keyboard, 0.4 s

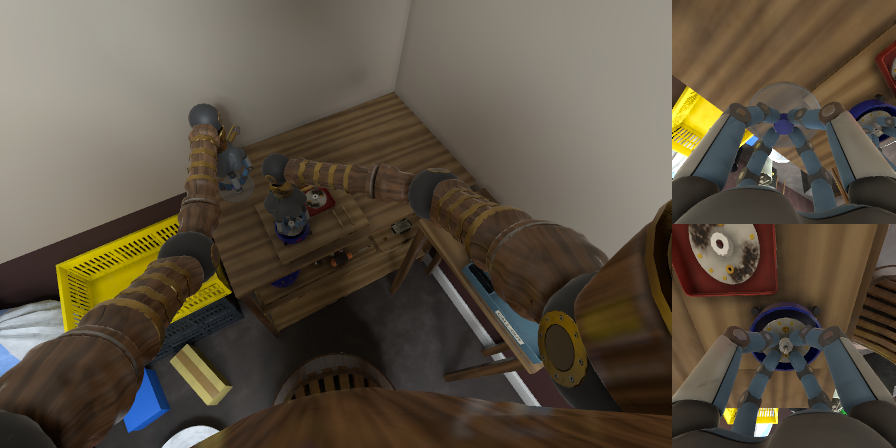R -155 945 538, 0 100 0, -30 0 -95, 27, tips 0 -23 179, 24 0 179, 0 24 179, -21 0 179. L -345 880 651, 0 100 0, 87 0 50, 24, tips 0 21 177, 21 0 177, 0 -23 178, -23 1 178. Camera 1009, 0 87 49, 100 0 0

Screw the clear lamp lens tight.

R> d10 r41 w4 z20 thumb 0 -5 0 index 4 0 0 middle 0 3 0 ring -4 0 0 L> d2 s2 x15
